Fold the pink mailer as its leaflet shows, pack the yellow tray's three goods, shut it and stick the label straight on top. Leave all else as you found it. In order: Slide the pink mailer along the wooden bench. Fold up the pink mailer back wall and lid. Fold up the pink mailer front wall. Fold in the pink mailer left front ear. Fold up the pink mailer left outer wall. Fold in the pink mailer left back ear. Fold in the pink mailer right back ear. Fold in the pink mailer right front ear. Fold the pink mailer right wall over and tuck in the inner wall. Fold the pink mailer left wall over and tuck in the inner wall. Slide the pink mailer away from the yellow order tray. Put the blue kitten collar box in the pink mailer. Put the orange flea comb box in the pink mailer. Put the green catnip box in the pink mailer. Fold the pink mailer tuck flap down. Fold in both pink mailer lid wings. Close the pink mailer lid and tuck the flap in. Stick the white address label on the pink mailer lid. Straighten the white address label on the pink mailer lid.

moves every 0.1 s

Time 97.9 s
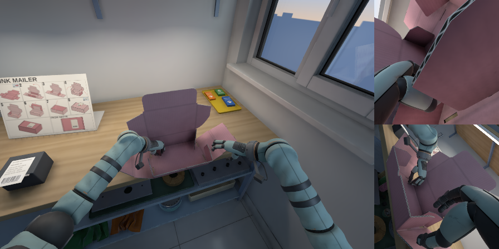C540 R531617343471588537418457539053t513507604i517572605m503572605e590619261 L464642363488595529416505447000t518464601i519454603m504458601e420605274 E493533

R484500505 L482512505 B495486500
R485499505 L483512505 B495487499
R486499505 L483512504 B496488499
R487500505 L485512504 B496489499
R488500505 L486512504 B496490500
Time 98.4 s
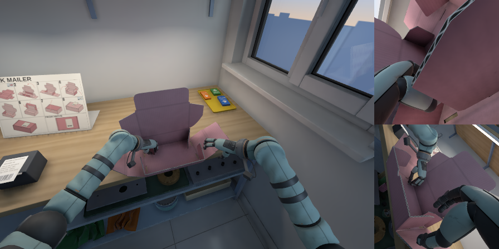C540 R523617345471588537418457538053t513507604i517572605m503572605e585619265 L456642365488595529416505447000t518464601i519454603m504458601e417604274 E493533

R490500503e491502503 L488512504 B497491500
R491500503 L489512503499499502500 B498492499
R492500503 L491512503 B498494499
R494500503 L493512503 B498496500
R496500503 L495512502 B499497500
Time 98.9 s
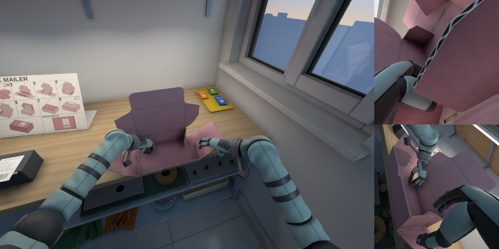C540 R519617346471588537418457538053t513507604i517572605m503572605e582620266 L452642366487595528416504446000t518464601i519454603m504458601e415603274 E493533

L496512502
hold
hold
L499499502500500500500
R499500502 L498498501
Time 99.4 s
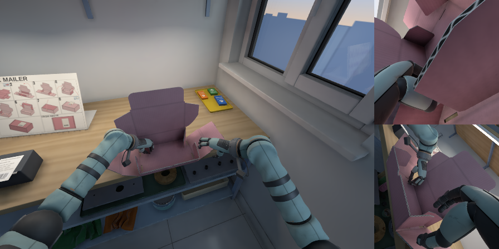C540 R519617346471588537418457538053t513507604i517572605m503572605e582620266 L452642366487595528416504446000t518464601i519454603m504458601e415603274 E493533

L497499498
L495499491t500475485i497521489m500505498
L493499489
L493499490
Lt501474485i498520490m500508496
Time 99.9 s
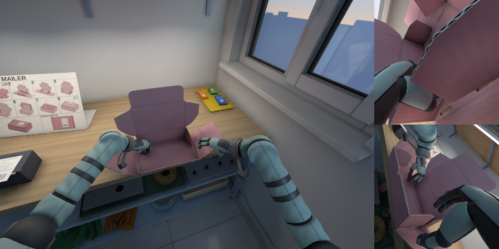C541 R519617345471588537418457538053t513507604i517572605m503572605e582620265 L450641362487595528416504446000t517463601i519454604m504455603e412605269 E493533

L499500498
hold
hold
hold
R506510499503502506500t500498500i500502500m500502500 L499504499
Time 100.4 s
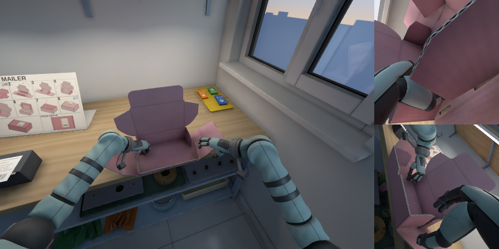C541 R519617345470588538419456538053t513507604i517572605m503572605e582620265 L449641361487595528416504446000t515463602i517454604m502455603e412605269 E493533

R513521498505505511500 L499507499
R515525498506506513500t500495500i500505500m500505500 L499509499
R515526499506506513500t500498500i500502500m500502500 L499512500
R514527500505506512500t500494500i500506500m500506500e487511473 L499513500t503473484i500519490m502507497
R513527501506506512500t500498500i500501500m500502500e484510477
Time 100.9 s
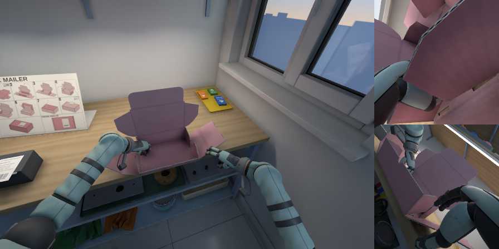C540 R526630346456575549435436540061t513503604i517576605m503576605e578627249 L449642363487595529416505446000t515464602i516455604m503456603e412605271 E493533

R512527502506506513500t500493500i500506500m500507500
R512526502506506513500e486506486
R511525502506506512500m500504500e487504491
R510524502506506512500e486503495
R510523503506506512500e483503500
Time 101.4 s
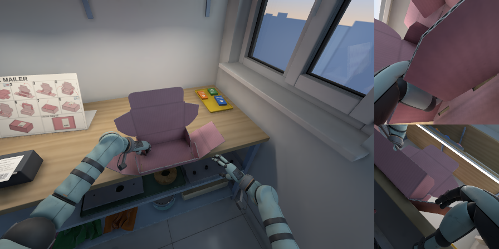C540 R533645347445554563461416538074t512496604i517583605m503583605e570630242 L449642363487595529416505446000t515464602i516455603m505455603e412605271 E493533

R508521506505506511500e481502506
R499513515503504507500
R489505524
R486502528
R487498527
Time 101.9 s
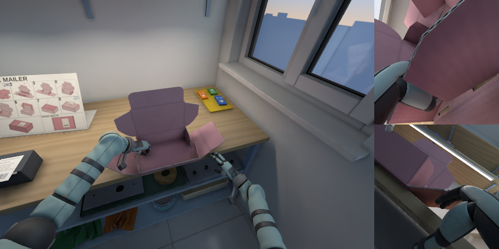C540 R530650358443546568470411536074t512496604i517583605m503583605e562629252 L449642363487595529416505446000t515464602i516455603m505455603e412605271 E493533

R489487516499500499500
R492476504498500498500
R493471497496501496500e524502487
R490469495494502495500e534499489
R486471494492503495500e535496494
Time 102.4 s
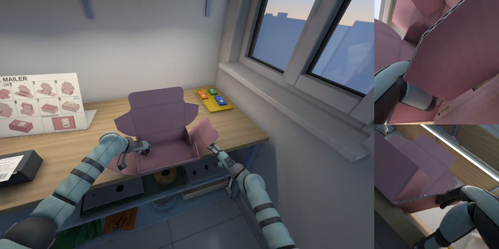C541 R525637358448555565465417543074t512496604i517582605m503583605e570629251 L449642363487595529416505446000t515464602i516455603m505455603e412605271 E493533

R484474494492504494500e541489503
R484478494494504495500i501501500e532489507
R484481494496503497500e495502498
R485484496496503498500i501502500e467512491
R490490498496504497500e468509492
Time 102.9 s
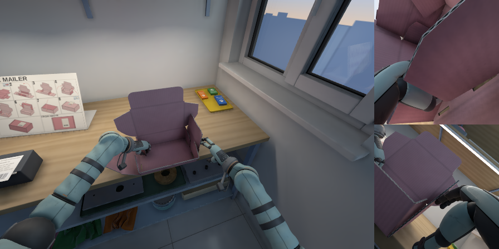C541 R518627355456565562463424553074t512496604i517581606m503583605e574628250 L449642363487595529416505446000t515464602i516455603m505455603e412605271 E493533

R495496500497502498500e484504496
Ri501503499
hold
hold
Re509498502
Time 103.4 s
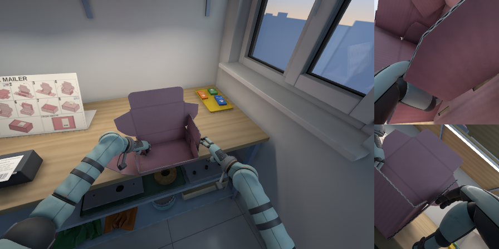C541 R517627355458567562463426555075t512496604i517583605m503583605e570629250 L449642363487595529416505446000t515464602i516455603m505455603e412605271 E493533

Re525492508
Ri502502499e534488512
Re533487514
Re528487513
Ri501502500e523486512
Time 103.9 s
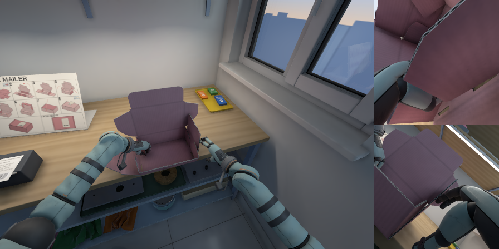C541 R517627355458567562463426555075t512496604i518583605m503583605e585623255 L449642363487595529416505446000t515464602i516455603m505455603e412605270 E493533

R499499501500500500500e520486512
Re518487512
Re516487512
R498498500498501499500i501501500e513488511
R495496498494506496500e503495509
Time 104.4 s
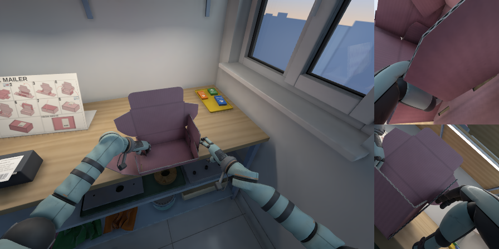C540 R517627355459568561463426556075t512496604i518584605m503583605e593617262 L449642363487595529416505446000t515464602i516455603m505455603e412605271 E493533

R491494497492512494500e490504505
R489496497494515495500i501501500
R489497497496517497500
R490498497497518499500
R489499498498518499500
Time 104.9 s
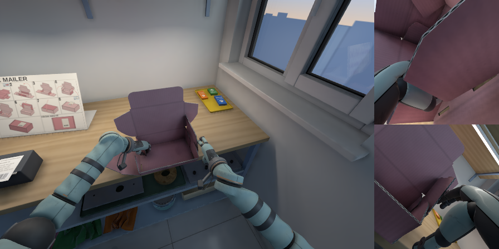C541 R513625353483576563480435573075t512496604i518583605m503583605e579624259 L449642363487595529416505446000t515464602i516455603m505455603e412605271 E493533

R489499499498518499500i501500500e455513490
R489499499498518499500e465506499
R489499501497514499500e474501507
R490499505494509499500e481498514
R491498510491502499500e492493522
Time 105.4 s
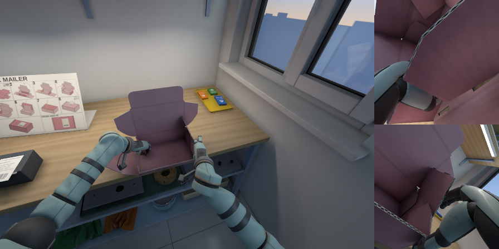C541 R509624353499580560498440580075t512496604i518583605m503583605e562627259 L449642363487595529416505446000t515464602i516455603m505455603e412605271 E493533

R491498514489496499500e501489528
R491498515488493499500e504486529
R491499514489492499500e502487525
R490500514491492499500e500489521
R490501513491490499500t501502501i502499500
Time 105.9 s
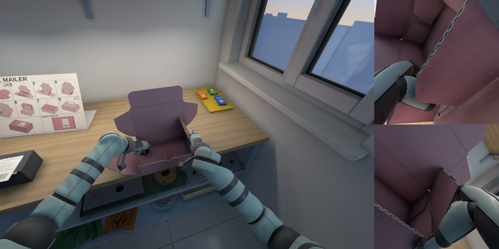C540 R505623360495589545486455588077t512494604i515584605m503583605e563621273 L449642363487595529416505446000t515464602i516455603m505455603e412605271 E493533

R491503509489488498500
R491505506487487497500t502503501i504498500
R491506505486486497500t502504501
R491506504486485496500t502504501i504497501
R492507503486486495500t502505501i505496501
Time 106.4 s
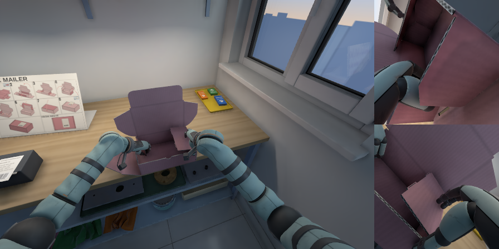C540 R502625362492597525465474590078t512494604i516585604m502584604e564614283 L449642363487595529416505446000t515464602i516455603m505455603e412605271 E493533

R493509502485487495500t502505501i504496501m502499501
R492511501484488494500i503496501
R493515501483491492500m503496503
R497516501484497491500i499500500m504493503
R501510500486502491500t500504501i498502500m502493502
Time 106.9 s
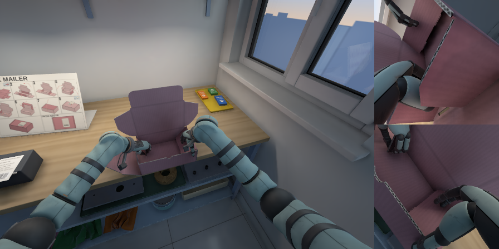C541 R500628361504600498451504587075t514496605i520581605m505586605e560606292 L449642363487595529416506446000t515464602i516455604m505455603e413605271 E493533

R503509499487505491500t499504501m500493502
R503510499488505490500i498502500m499494501
R503510499488505490500m499495501
R503509499489507492500t499502500
R506506501494511495500t499502500m497496500
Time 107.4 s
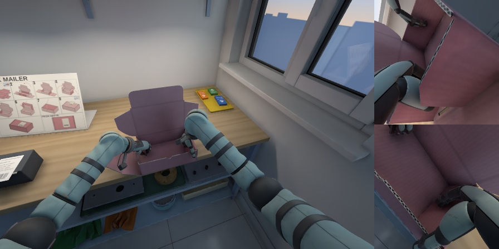C540 R502631359517596478463527589073t512497605i518583605m509583606e552601296 L450642363487595529416506446000t515464602i516454604m505455603e413605271 E493533

R508504503498514498500m495496500
R509500506501514499500t500501500m493496500
R509498508503511499500m491496500
R508498507502507499500t500499500m490495500
Rm489496500
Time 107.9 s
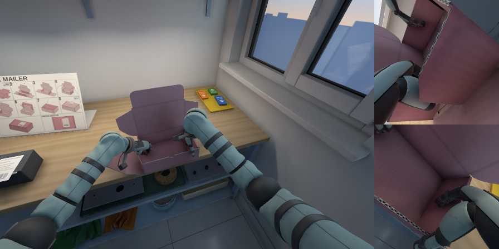C541 R503630361513597478476525594072t512498605i519583606m509582605e551600296 L450642363488595529416506446000t515462602i517453604m505454604e413605271 E493533

Rt501498500
Rm490497500
Rm491498500
Rm492499501
Rm492499501
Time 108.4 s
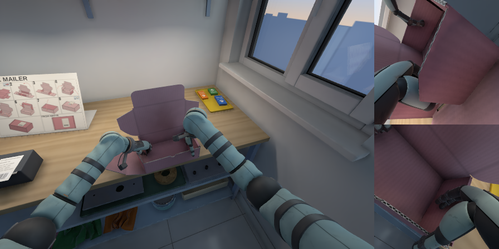C541 R503630361513597478477525594073t513496605i517583605m505581605e551600297 L450642363488595529416506446000t515463602i517453604m505454604e413605271 E493533

Rm492499500
Rm491500500
R505503501
R505503499 L496513499 B501498502
R506503498500503499500m492501500 L497513497 B503496504
R507503497499504499500 L497513497498501502500 B505494506
R507503495499504499500 L498513496498502502500 B506492508
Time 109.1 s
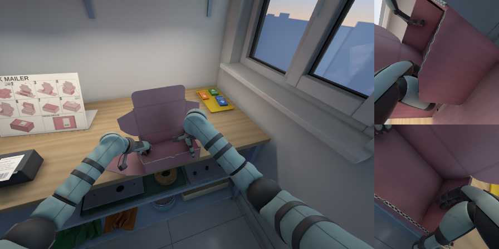C540 R503630360513597478478525594074t513496605i517583605m503582606e551602296 L450642362488595529415506447000t515462602i517453604m505453604e413605270 E493533

R507503493499504499500 L498513495499502502500 B507490509
R508503492499504499500e505506495 L498513495499502502500 B508489511
R508503492499505498500m492501500 L498513494498502501500 B508489511
R508503492499505498500 L498513494498502501500 B508489511
R507503493499504499500 L498513495499502502500 B508489510
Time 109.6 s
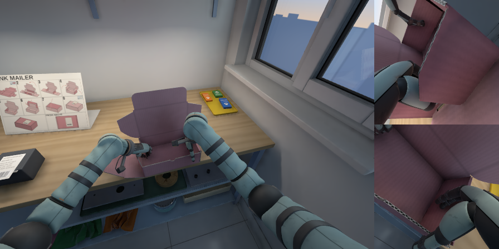C540 R503630355512597477481525595074t513496605i517583605m504582605e553605293 L451642359490595530413506450000t515462602i517453604m505453604e411606269 E493533

R507503494499504499500 L498513495 B507490509
R507503495499504498500m492502499 L498513496498501502500 B506492508
R507503497499504498500 L498513498 B504495505
R507503499 L498513499 B502497503
L497513499499500501500
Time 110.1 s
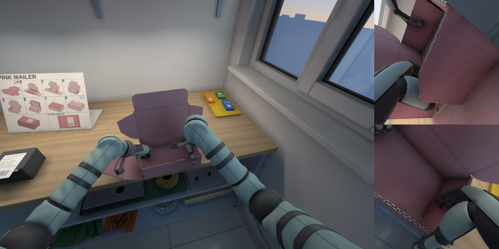C540 R504630351512597477484525595074t513496605i517583605m504583605e553607291 L452642357490595530412506453000t515462602i517453604m505453604e411607267 E493533

R506502501500503499500
hold
hold
R503497502498493501500i500499500m493500501e507495506 L501506501500500500500
R504494503495486501500t500503500i500498500m498498500 L501511501
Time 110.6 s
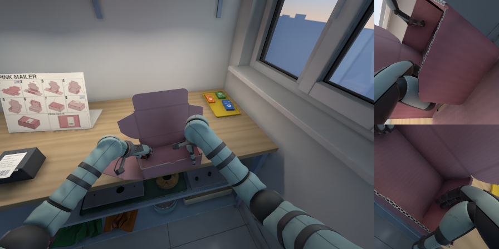C541 R504630351512597477479525594075t513496605i517583605m501583605e555606291 L452642357491595530412507453000t515462602i517453604m505453604e411607267 E493533

R506492503494485501500t500510501i500493501m502495500 L501512500
R505492501494484501500t500519502i500488502m503492500
R504493502494484501500t501526500i500483501m501489500
R503493503494484501500t501517499i500489500m500492500
R503495504494484500500t500503499i500498499m500497500
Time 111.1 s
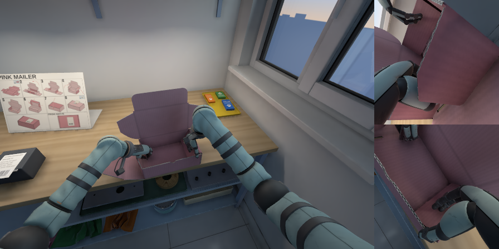C541 R506626352518594471451534580041t514516606i517566607m504573605e556602295 L452642357491595531412507453000t515463602i516454604m505454604e410607267 E493533

R502497505495484498500t499481497i500512498m500506500
R502499506495484497500t498477497i500513499m500508500
R502499507496484496500t499484498m499509500
R502499507496484496500t499495500m499506500
R501500506496483496500t500502501i501500500
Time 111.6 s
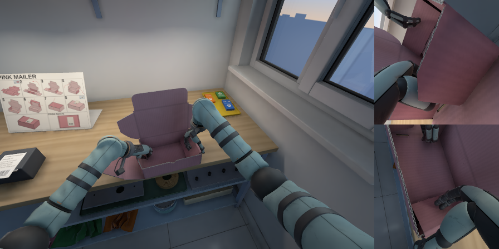C541 R508624355533590471431544558069t513498604i517579605m504581605e553594300 L452642357491595531412507453000t515463602i516454604m505454604e410607267 E493533

R501500506498483496500t500503501i500499500m499501500
R500500506500483497500t500503500i500498500m499498500
R500501506501484498500t500504500m500498500
R500502506502484498500t501511500i500494500m500495500
R500501506503483499500t501520499i500487500m500492500
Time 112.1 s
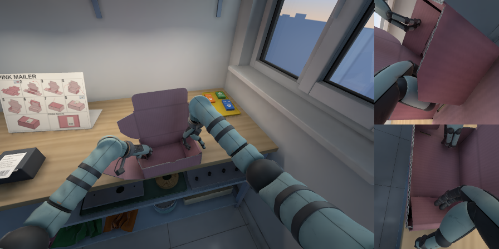C541 R508625358546587484419548533061t513504605i518576605m504579605e549590303 L452642357491595531412507453000t515463602i516454604m505454604e410607266 E493533

R500501506503483499500t501519499i500487500m500492500
R500502506503483499500t499494500i500503500m500497501
R501502505502483499500t499489500i500506499m499497500
R501502505502484501500t499487500m499499500
R500504505503485504500t500497500i500500499m499497500
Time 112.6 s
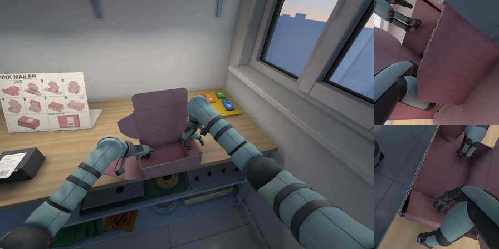C541 R508626362548588504412548507053t512507604i518572605m504573605e549589303 L452642357491595531412507453000t515463602i516454604m505454604e410607267 E493533

R500505505502486508500i500499500
R500506505501487510500t500503500i500497500m500497500
R500507506501487511500t500504500i500497501m500499500
R499507506501487511500t501510499i500493500m500498500
R499507505501488511500t500507500i500496500m500499500
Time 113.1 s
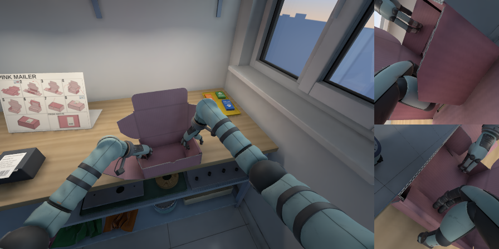C541 R507629365530594516406532487048t513509605i518570605m503570605e552591302 L452642357491595531412507453000t515463602i516454604m505454604e410607266 E493533

R500507505501488512500
R500508505502492513500t500505500i500495500m500496500
R499509505503497514500
R499510505502499514500t500504499i500495500m500495500
R499511505503500514500t500504500i500495500m500496500
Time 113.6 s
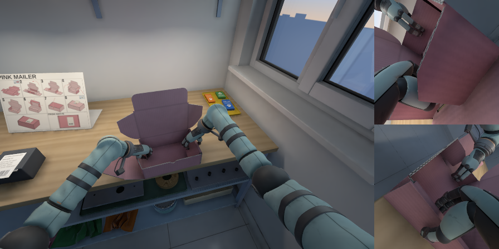C541 R506634368501597522404507473033t513518604i518563605m503566605e554594301 L452642357491595531412507453000t515463602i516454604m505454604e410607267 E493533

R500513503506500510500t500497500i500500501m500498500
R501514502509500505500i500501500
R502514502511500503500t500495500i500502500
R502514502510500502500t500498500
R501509501506500501500
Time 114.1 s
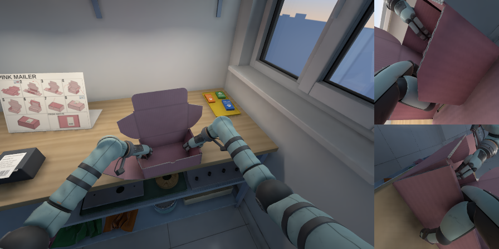C541 R506641369489592538404500473037t513515604i518565605m503564605e557603295 L452642357491595531412507453000t515463602i516454604m505454604e410607267 E493533

Ri500499500
Rt500504500i500497500m500499500
R501503501t501515497i500490498m500495499
Rt502524494i499484497m500492498
Rt502523493i499482496m500491498
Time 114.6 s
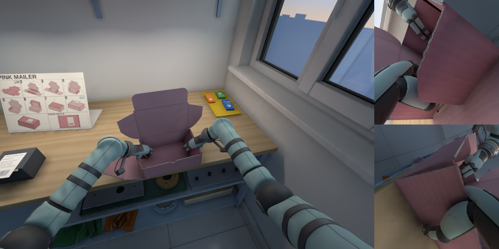C541 R506641370489591539404499473025t513524603i518562605m503562605e558603294 L452642357491595531412507453000t515463602i516454604m505454604e410607267 E493533

Rt502521492i499480494m500490497
R502503501t502519493i500482495
Rt503526489i500476492m501487496
Rt503527488i500476492m501487496
R503503501t503529487i499474491m501485495
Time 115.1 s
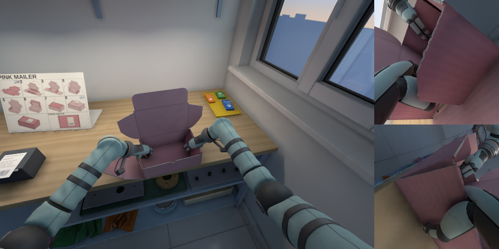C541 R506641370489592539404500473022t513525603i518560605m503559604e558603294 L452642357491595531412508453000t515463602i516454604m505454604e410607267 E493533

Ri499476491
R503503501m500487496
R504503501m500488496
hold
R504503501
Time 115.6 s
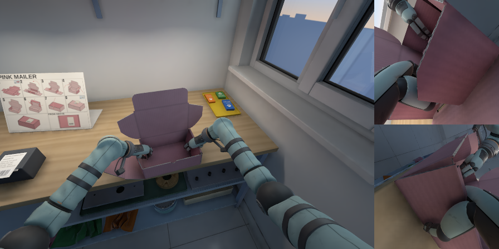C541 R506641370490592539403500474018t513526603i518557605m504557605e558603294 L452642357492595531412508453000t515463602i516454604m505454604e411607267 E493533

hold
hold
R504502502
R503500502
R503499503
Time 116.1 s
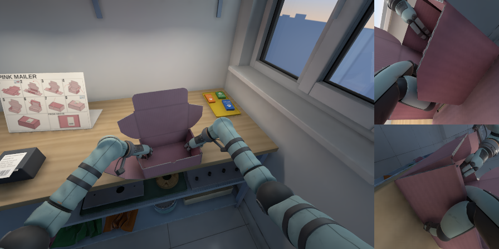C541 R507641370490592539403501474017t514527603i519556605m504557605e558603295 L452642357492595531412508453000t515463602i516454604m505454604e411607267 E493533

Rt503530486i498477491m500486495
Ri498476491
R503499501
Rt502530485
hold
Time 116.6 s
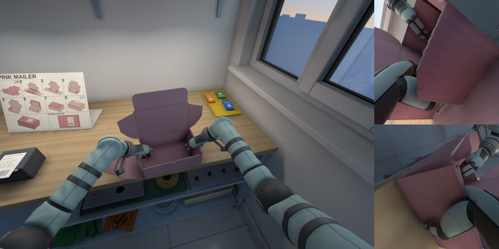C541 R507641370491592539403501474012t514528603i517553605m503553604e558603295 L452642357492595531412508453000t515463602i516454604m505454604e411607267 E493533

hold
hold
L500507500t501486493i500510496m499504498
L500503500t500501500i500501500m500501500
L501498500i500499500m500499500
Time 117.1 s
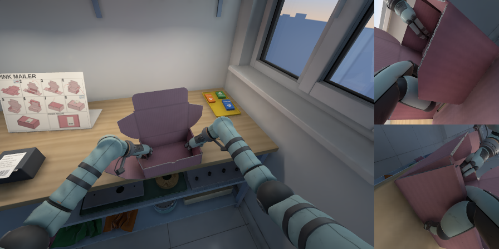C541 R507641370491592539403501474011t514528604i517551604m503552604e558603294 L452641356491595530412507453000t514465602i516453604m505453604e410607266 E493533

L502494500
L501494500t500499500i500499500
Rt502530484i500483492 Lt500500499i500499500m500499500
Lt500502500i500497500m501496500
Lt500503500i500497500
